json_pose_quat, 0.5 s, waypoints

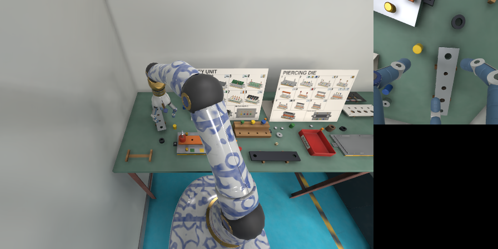R 530 275 114, -1 -2 -100, 16 99 -2, 87, tips 0 -52 147, 44 26 147, -45 26 147. Base. Camera 15 151 687, 61 0 -79, 0 -100 0
{"arm": {"position": [0.530, 0.275, 0.114], "rotation": [0.004, -0.078, -0.997, 0.008], "gripper": 0.087, "thumb": [0.000, -0.052, 0.147], "index": [0.044, 0.026, 0.147], "middle": [-0.045, 0.026, 0.147]}, "base": [0.000, 0.000, 0.000]}

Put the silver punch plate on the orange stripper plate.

{"arm": {"position": [0.602, 0.338, 0.053], "rotation": [0.004, 0.150, -0.989, 0.005], "index": [0.045, 0.026, 0.147]}}
